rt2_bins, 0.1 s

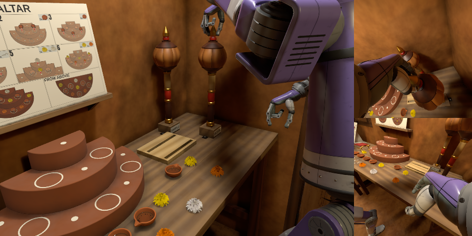R 286 -94 166, -30 29 -91, 69 72 0, 28, tips 15 17 124, 15 77 126, 6 43 75, -10 40 66. L 616 17 485, 0 -1 -100, -65 -76 1, 22, tips 16 -28 125, 24 -65 126, 6 -65 125, -10 -40 64. Base. Camera -428 598 562, 87 -34 -37, -37 -93 -2

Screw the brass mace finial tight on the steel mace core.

0 128 128 128 128 128 128 182 128 128 128 128 128 128 128 128 128 128 128 128 128 128 128 128 128 118 239 128 126 127 128 129 127 128 129 128 128 128 127 128 128 128
